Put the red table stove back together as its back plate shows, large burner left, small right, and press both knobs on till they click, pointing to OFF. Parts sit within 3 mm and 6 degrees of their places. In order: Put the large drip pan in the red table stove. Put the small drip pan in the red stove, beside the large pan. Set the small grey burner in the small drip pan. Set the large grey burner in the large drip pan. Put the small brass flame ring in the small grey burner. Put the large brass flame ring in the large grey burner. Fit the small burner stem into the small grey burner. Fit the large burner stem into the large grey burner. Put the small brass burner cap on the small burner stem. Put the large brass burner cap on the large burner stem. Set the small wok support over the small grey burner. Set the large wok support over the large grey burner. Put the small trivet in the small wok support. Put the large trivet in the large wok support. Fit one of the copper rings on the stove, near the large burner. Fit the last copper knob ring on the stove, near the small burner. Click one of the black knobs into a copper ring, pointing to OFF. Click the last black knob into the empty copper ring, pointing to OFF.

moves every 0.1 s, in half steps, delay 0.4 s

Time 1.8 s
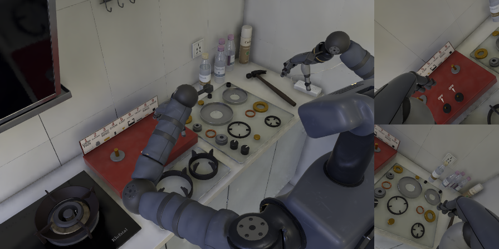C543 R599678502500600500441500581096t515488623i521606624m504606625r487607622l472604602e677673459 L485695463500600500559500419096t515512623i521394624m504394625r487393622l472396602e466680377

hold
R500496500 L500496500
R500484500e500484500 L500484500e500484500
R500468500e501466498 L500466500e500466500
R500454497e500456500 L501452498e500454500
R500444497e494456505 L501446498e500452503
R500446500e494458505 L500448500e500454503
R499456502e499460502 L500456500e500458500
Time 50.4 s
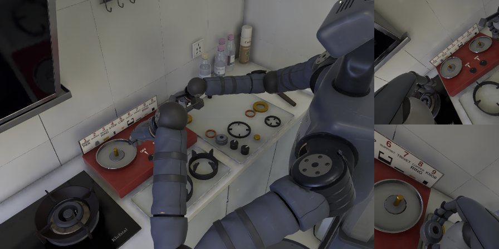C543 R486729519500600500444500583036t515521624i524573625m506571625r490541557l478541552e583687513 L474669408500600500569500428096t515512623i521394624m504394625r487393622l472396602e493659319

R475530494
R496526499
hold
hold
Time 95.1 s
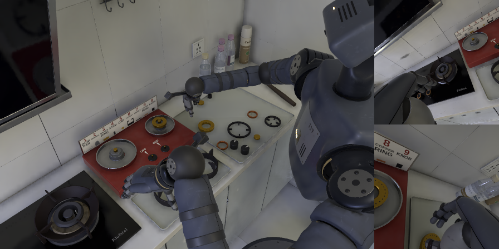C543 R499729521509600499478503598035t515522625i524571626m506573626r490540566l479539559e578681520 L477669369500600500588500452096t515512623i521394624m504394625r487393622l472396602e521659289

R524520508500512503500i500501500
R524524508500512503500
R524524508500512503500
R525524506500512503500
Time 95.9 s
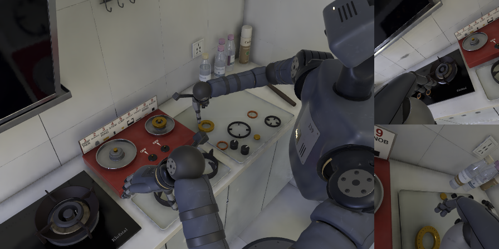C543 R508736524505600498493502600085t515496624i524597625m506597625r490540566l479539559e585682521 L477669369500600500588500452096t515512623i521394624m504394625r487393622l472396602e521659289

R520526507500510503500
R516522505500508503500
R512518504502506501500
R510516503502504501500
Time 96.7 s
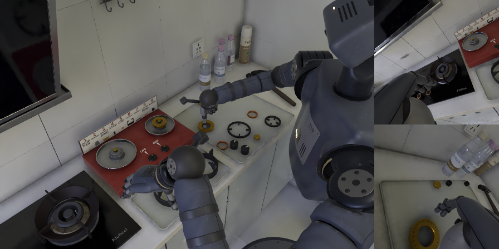C543 R516746527501600500508500600085t515496624i524597625m506597625r490540566l479539559e592684519 L477669369499600500588500452096t515512623i521394624m504394625r487393622l472396602e521659289

R500502500
hold
hold
R500500500
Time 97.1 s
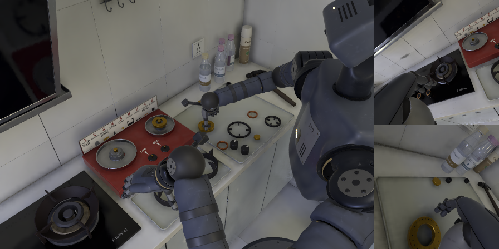C543 R518749528500600500510500600085t515496624i524597625m506597625r490540566l479539559e593684519 L477669369500600500588500452096t515512623i521394624m504394625r487393622l472396602e521659289

R500506500
R500510500500502500500
R500512500
R500510500
R500510500
R500512500
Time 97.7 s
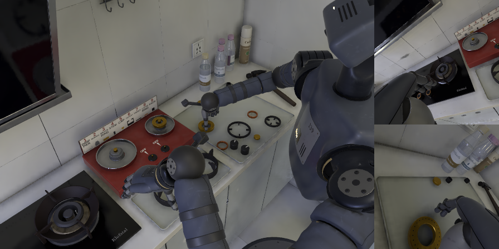C543 R518749528500600500510500600085t515496624i524597625m506597625r490540566l479539559e593685519 L477669369500600500588500452096t515512623i521394624m504394625r487393622l472396602e521659289

R500512500
R498512499
R498510499
R501510498
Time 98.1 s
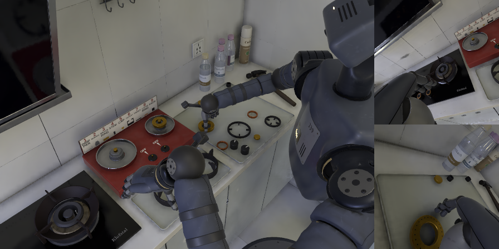C543 R518752528500600500511500599085t515496624i524597625m506597625r490540566l479539559e592686518 L477669368500600500588500452096t515512623i521394624m504394625r487393622l472396602e521659289

R502512501
R502512501
R500512500
R501516498499500502500
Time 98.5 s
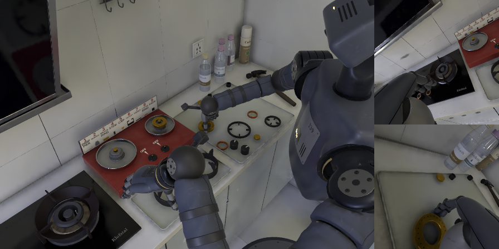C543 R517754528500600500511500599085t515496624i524597625m506597625r490540566l479539559e592687517 L477669369500600500588500452096t515512623i521394624m504394625r487393622l472396602e521659289

R499500502500500500500
R500500500498500499500m501502501
Rm500501501
R501502498
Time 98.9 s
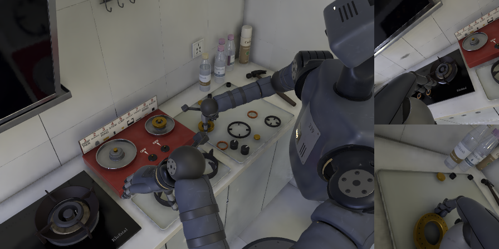C543 R517756528500600501511499599085t515496624i524597625m506596624r490540566l479539559e592688516 L477669368499600500588501452096t515512623i521394624m504394625r487393622l472396602e521659289

hold
hold
Rt500505500i500497500m500498500
R501502498t500507500i500495500m500495500
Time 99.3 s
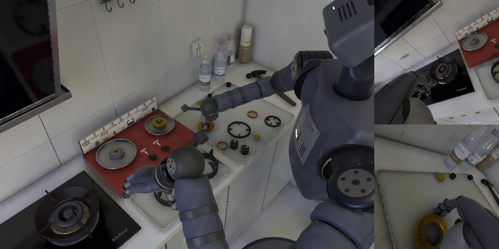C543 R517756528500600501511499599085t515496624i524597625m506597625r490540566l479539559e592688516 L477669369500600500588500452096t515512623i521394624m504394625r487393622l472396602e521659289

Rt500507500i500495500
Rt500507500i500495500m500495500
Rt499501500i500495500m500495500
Ri500495500m500495500
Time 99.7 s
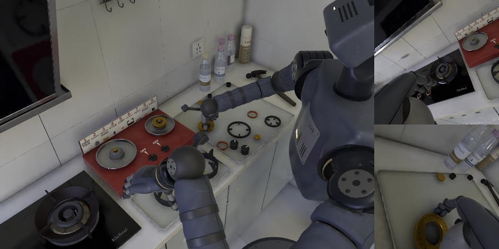C543 R517756528500600501511499599084t515497624i524596625m506597625r490540566l479539559e592688516 L477669368499600500588501452096t515512623i521394624m504394625r487393622l472396602e521659289

Ri500499500m500495500
Rm500495500
Ri500501500m500495500
Rm500495500
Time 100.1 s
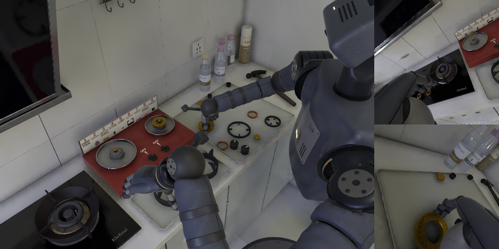C543 R517756528500600501511499599073t515503624i524590625m506593625r490540566l479539559e592688516 L477669368499600500588500452096t515512623i521394624m504394625r487393622l472396602e521659289

Rm500495500
Rt501513500i499494500r500500499
Rt501527499i499487500m500489499r500500497l500500498
R500502500499500502500t502539495i499481499m499483498
Rr500500497l501500497
Rt502537494i498480499m500481497r500500497
Rm500481497l501501498
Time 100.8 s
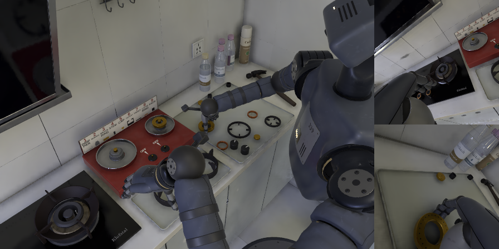C543 R518756528500600501511499599070t515504624i524589625m506588625r490540565l479539559e592688516 L477669368499600500588500452096t515512623i521394624m504394625r487393622l472396602e521659289

Rt503537494r500500497l500500498
hold
R500502500r500501497l500500498
R501490498
R500474497r500501498l500501498
R488446493502496501500
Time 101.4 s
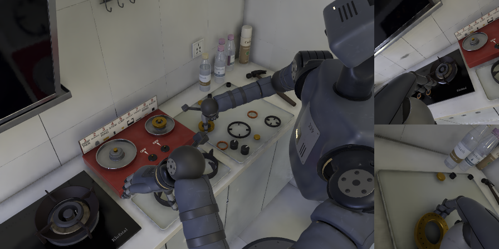C543 R517756528500600500511500599067t515506624i524588625m506588625r490540560l479540555e592688516 L477669368499600500588500452096t515512623i521394624m504394625r487393622l472396602e521659289

R472422484502490501500r499501498l500501498
R449418472500484500500
R430428460500476500500
R417438450500472500500r500502499l500501499
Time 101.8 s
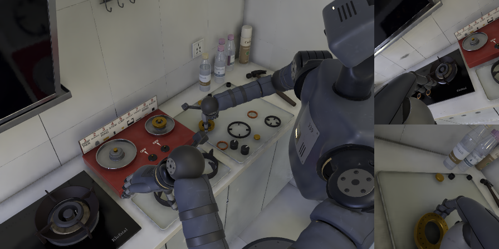C543 R517753527500600500511500599067t515506625i524588625m506588625r490541558l479540553e593687517 L477669369500600500588500452096t515512623i521394624m504394625r487393622l472396602e521659289

R413446450500470500500e430504487
R410454447500468500500e426502485
R408458446500468500500
R406468445499468502500
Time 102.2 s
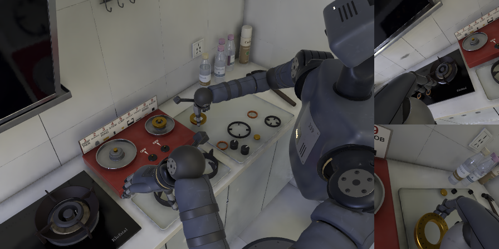C543 R506737520499600501496499600067t515506625i524588625m506588625r490541556l478541551e586686518 L477669369499600500588500452096t515512623i521394624m504394625r487393622l472396602e521659289

R405480444499468502500
R405490444500466500500
R403494443502466501500
R403496443500466503500
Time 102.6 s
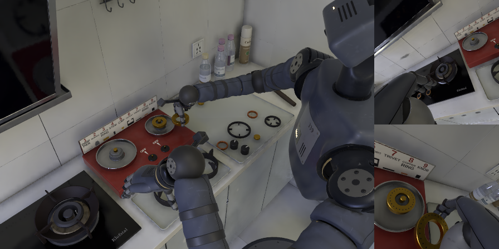C543 R486727509500600500473500596067t515506625i524588625m506588625r490543555l478542550e570687514 L477669369499600500588500452096t515512623i521394624m504394625r487393622l472396602e521659289

R403496443499466502500e433488460
R403496443499466502500e431482458
R403494443499466502500e433480452
R403496443499466502500e435478446
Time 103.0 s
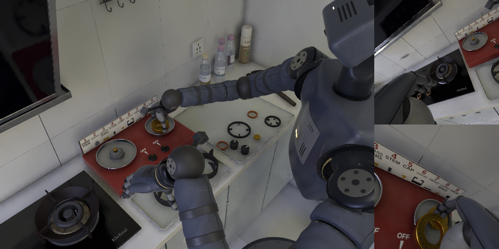C543 R465726496500600501450499587067t515506625i524588625m506588625r490543555l478542550e555688506 L477669369499600500588500452096t515512623i521394624m504394625r487393622l472396602e521659289

R403498443500466503500e433472442
R409506445500468503500
R416514449499472502500
R445528466499480502500
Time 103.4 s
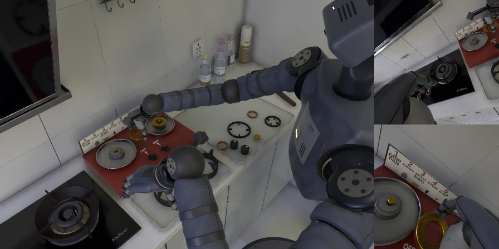C543 R444725484500600500430500571067t515506625i524588625m506588625r490543555l478542550e540684496 L477669369499600500588500452096t515512623i521394624m504394625r487393622l472396602e521659289

R476538485
R498532499
R503514502
hold
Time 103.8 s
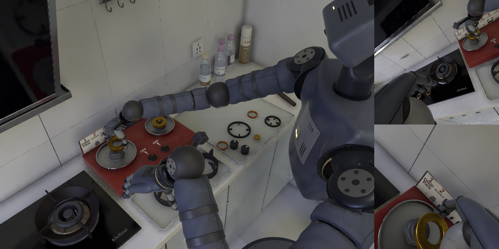C543 R425727473500600500416500554067t515506625i524588625m506588625r490543555l478542550e526678482 L477669368500600500588500452096t515512623i521394624m504394625r487393622l472396602e521658289

hold
hold
R500498497
hold
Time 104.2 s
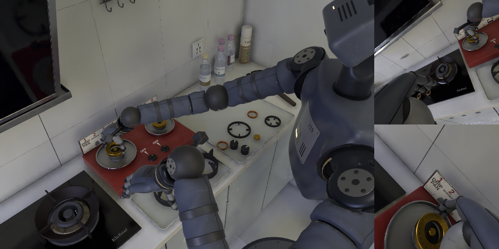C543 R424733472499600500415499552067t515505625i524588625m506588625r490543555l478542550e524678478 L477669369500600500588500452096t515512623i521394624m504394625r487393622l472396602e521658289

R500502500
R500506500
R501506498
R501506498
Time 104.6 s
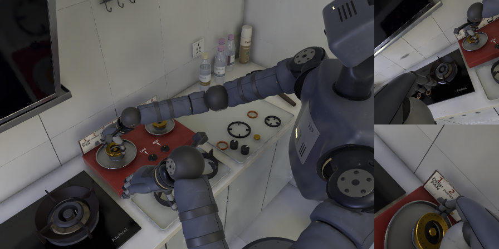C543 R424733472499600500415499552067t515505625i524588625m506588625r490543555l478542550e524678478 L477669369500600500588500452096t515512623i521394624m504394625r487393622l472396602e521658289

R500506500
R500506500
R500504500t501537494
R501500498
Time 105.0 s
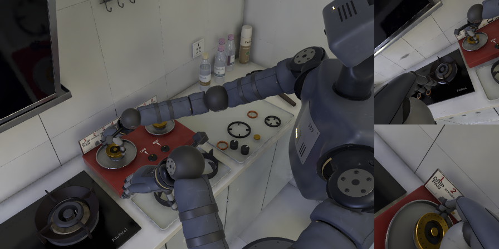C543 R424734472499600500415499552067t515505625i524588625m506588625r490543555l478542550e524678477 L477669369500600500588500452096t515512623i521394624m504394625r487393622l472396602e521658289

hold
hold
R502500501t502532496i499484499m500484498
Rt501513500i499493500m500493500
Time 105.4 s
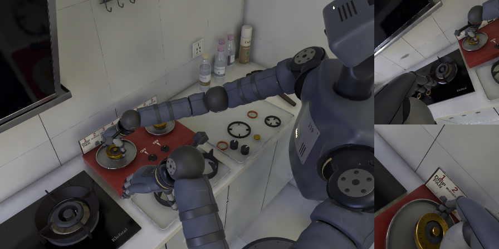C543 R423736472499600500415499552067t515506624i524588625m506588625r490543555l478542550e524678476 L477669369500600500588500452096t515512623i521394624m504394625r487393622l472396602e521658289

Rt500499500i500501500m500501500
Rt500498500i500502500m500502500
Rt500498500i500503500m500503500
Rt500497500i500504500m500504500
Rt501493500i500507500m500507500r500498504l500498503
Rt501495500i500505500m500505500r500499503l500499503
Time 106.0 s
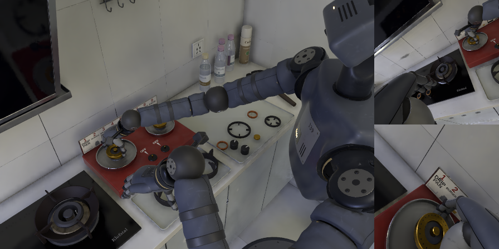C543 R424736472499600500415499552069t514504624i524589625m506588625r490543555l478542550e524678476 L477669368500600500588500452096t515512623i521394624m504394625r487393622l472396602e521658289

Rr500498507l501498506
Rr500499504l501499503
Rl501498503
Rr500500502l501499503
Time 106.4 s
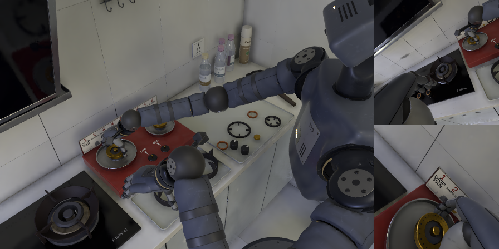C543 R424736472499600500415499552082t514498624i524595625m506595625r490542557l478541552e524678476 L477669368500600500588500452096t515512623i521394624m504394625r487393622l472396602e521658289

Rr500500502
R500498500r500500502
Rr500500502l500500501
Rr500500502l500500501
R500498500
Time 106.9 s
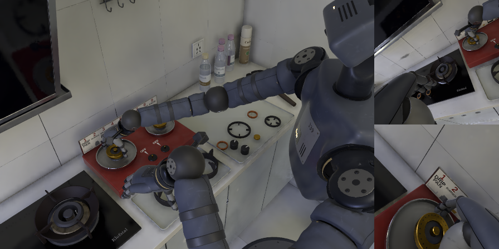C543 R424736472499600500415499552084t515497624i524596625m506596625r490541562l479539557e524678476 L477669368500600500588500452096t515512623i521394624m504394625r487393622l472396602e521658289

R500494500
R500488500
R500482500
R502478501
R502484501
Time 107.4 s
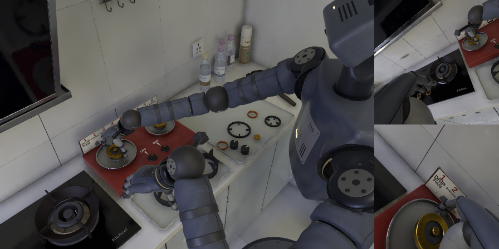C543 R424735472499600500415499552084t515497624i524596625m506596625r490541566l479539559e524678476 L477669368500600500588500452096t515512623i521394624m504394625r487393622l472396602e521658289

R500492500
hold
hold
R512486511500506500500t500503500i500498500m500498500
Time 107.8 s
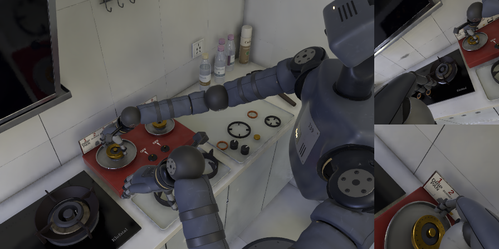C543 R424731472499600500415499552084t515497624i524596625m506596625r490541566l479539559e524678478 L477669368500600500588500452096t515512623i521394624m504394625r487393622l472396602e521658289

R527472528500514500500t500511500i500489500m500489500
R546472552500524500500t500512500i500488500m500488500
R561484568500534500500t500511500i500489500m500488500
R568492576500538500500t500511500i500488500m500488500e542514557
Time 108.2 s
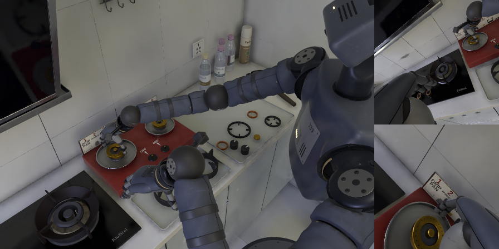C543 R424731472499600500415499553084t515497624i524596625m506596625r490541566l479539559e524677478 L477669368500600500588500452096t515512623i521394624m504394625r487393622l472396602e521658289

R569498574498538499500t500510500i500488500m500488500
R570498577498538499500t500510500i500489500m500489500
R570500577501538498500t500509500m500495500
R570500577501538498500t501504499i499496499m500497499
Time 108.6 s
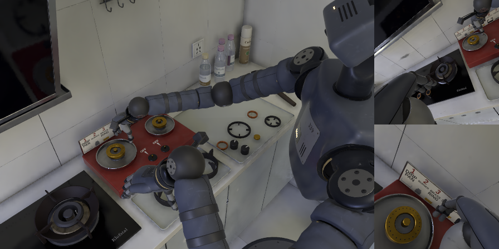C543 R434726483498600500427499569059t515509624i524583626m506583625r490541566l479539559e530680487 L477669369500600500588500452096t515512623i521394624m504394625r487393622l472396602e521658289

R571500576498540499500t502520495i498488497m500489496r500500498l500501498
R570500577498540499500t500502500i500498500m500498500r500499500l500501500
R568500576501538498500t501515497i499493499m500493499r500500499l500500499
R568500576501538498500t499492502i501506501m500506502r500500501l500500501e541494536
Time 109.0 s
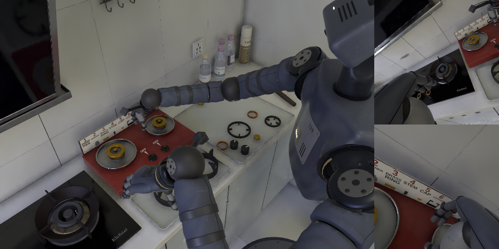C543 R449726500499600500449499586035t515521625i524571626m506571625r490541566l479539559e540683497 L477669368500600500588500452096t515512623i521394624m504394625r487393622l472396602e521659289

R569500574500538500500
R571506576500538500500t499490502i501506501
R570514577500538497500
R570518577500538497500
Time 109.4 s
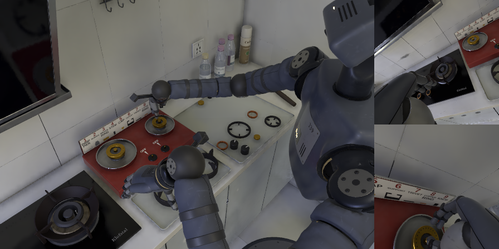C543 R464726517499600500476499597017t516533623i523564624m506565624r490540565l478539559e549684505 L477669369500600500588500452096t515512623i521394624m504394625r487393622l472396602e521659289

R568522576500538500500
R570524577500538500500
R569524574500538500500
R571524576501538498500e525492516
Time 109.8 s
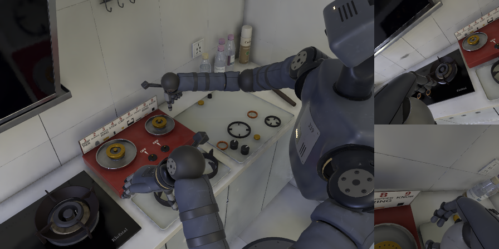C543 R479727533499600500505500600032t515524624i524570625m506571625r490540566l478539559e558684511 L477669369500600500588500452096t515512623i521394624m504394625r487393622l472396602e521659289

R569526574501538498500e521490516
R570524577500538500500
R568524576500538500500
R570524577500538500500
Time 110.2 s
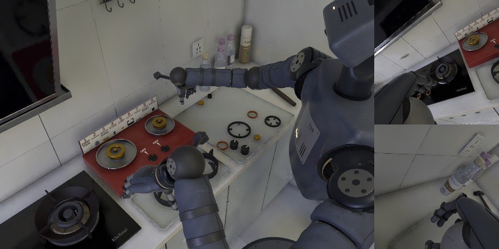C543 R494733550499600500533500594032t515523624i524570625m506571625r490540566l478539559e566683515 L477669369500600500588500452096t515512623i521394624m504394625r487393622l472396602e521658289

R569526574500538500500
R568528573500538500500
R560532567501534498500
R546534549501524498500
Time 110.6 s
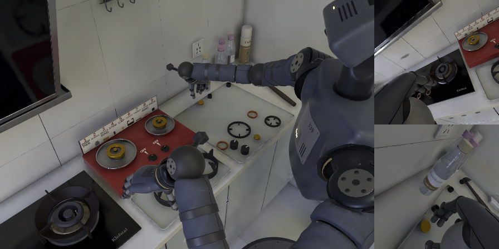C543 R508738566499600500558500581032t515523624i524570625m506571625r490540566l478539559e570682518 L477669369500600500588500452096t515512623i521394624m504394625r487393622l472396602e521658289

R527532530500516500500
R512518514
hold
R500498500501500498500
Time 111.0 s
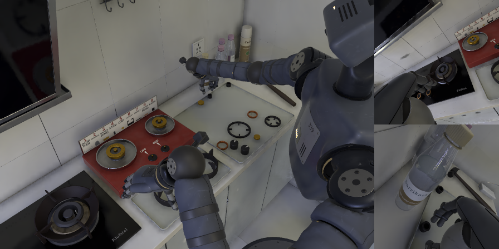C543 R522745581500600500577500563032t515523624i524570625m506571625r490540566l478539559e567680519 L477669369499600500588501452096t515512623i521394624m504394625r487393622l472396602e521658289

hold
hold
R500514497
R500526497
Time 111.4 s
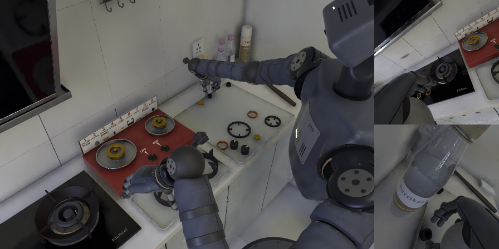C543 R525748584499600500580501560032t515523624i524570625m506571625r490540566l478539559e564679518 L477669368500600500588500452096t515512623i521394624m504394625r487393622l472396602e521658289

R498530499
R497526500
R500516500
hold
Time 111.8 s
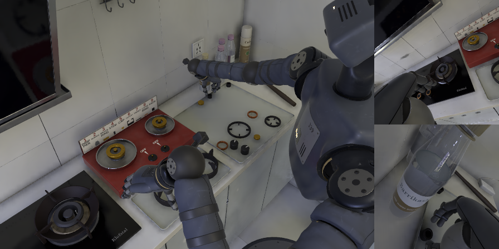C543 R525750584500600500581500559032t515523624i524570625m506571625r490540566l478539559e563679517 L477669369499600500588500452096t515512623i521394624m504394625r487393622l472396602e521658289

hold
R500498500
Rt500505500i500496500m500496500
Rt500506500m500495500
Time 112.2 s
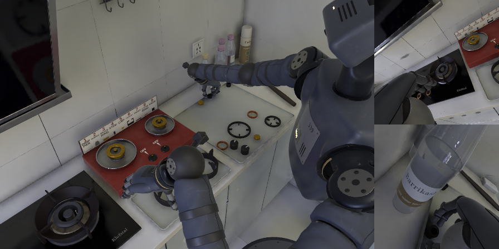C543 R524754584500600500580500559032t515523624i524570625m506571625r490540566l478539559e558679515 L477669369500600500588500452096t515512623i521394624m504394625r487393622l472396602e521658289

Ri500495500
Rt500505500i500495500m500495500
Rt500504500i500495500m500495500
Rt500504500i500495500m500495500
Rt500499500i499500500m500495500
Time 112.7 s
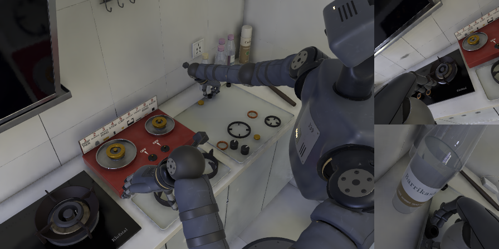C543 R524754584500600500580500559026t515527624i524567625m506568625r490540566l478539559e558679515 L477669369500600500588500452096t515512623i521394624m504394625r487393622l472396602e521658289

Ri500501500m500495500
Rt501506498i499497499m500499499
Rt501514496i499493498m500498498r500500498l501500498
R500498500r500500497
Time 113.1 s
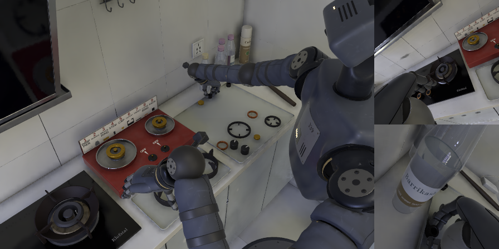C543 R524754584500600500580500559017t515530625i524563626m506562625r490540566l478539559e558679515 L477669369499600500588500452096t515512623i521394624m504394625r487393622l472396602e521658289

R501486498m500496498l501500497
R499470494500498500500t502512497i499493498m500495498r500500497
R490458477500490500500i499492498r500500497l501500498
R481450456500482500500t502513497l500500498
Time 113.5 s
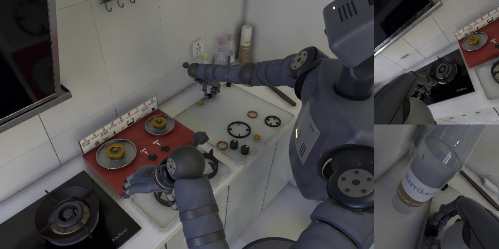C543 R524754584500600500580500559015t515531624i524563625m506560625r490540565l479539559e558679515 L477669369500600500588500452096t515512623i521394624m504394625r487393622l472396602e521658289

R469454432500472500500t502514496m499494498r500500497l500500498e564508515
R460462417500464500500t502515495i499491497l500500498
R453472412497462500500t502516495i498489497m499494498r500501497l500501498
R449474414497462500500l500501498
